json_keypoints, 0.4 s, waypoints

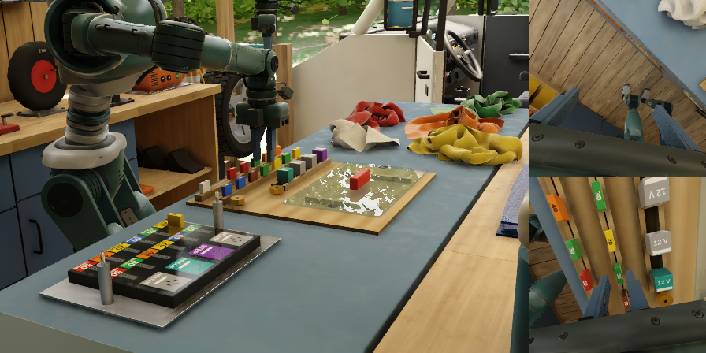R 409 -180 65, 0 0 -100, 89 -45 0, 25. L 411 325 234, 0 0 -100, 0 -100 0, 110. Base. Camera 468 -1590 435, -4 96 -29, 100 3 -3
{"right": {"points": [409.5, -179.7, 184.5, 389.5, -169.9, 64.5, 429.3, -190.1, 64.6]}, "left": {"points": [411.2, 325.5, 353.8, 411.2, 260.5, 233.8, 411.2, 390.5, 233.8]}, "base": [0.0, 0.0, 0.000]}

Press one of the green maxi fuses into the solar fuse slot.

{"right": {"points": [410.2, -182.3, 166.8, 390.2, -172.4, 46.8, 430.0, -192.7, 46.8]}, "base": [-0.2, -0.1, 0.000]}
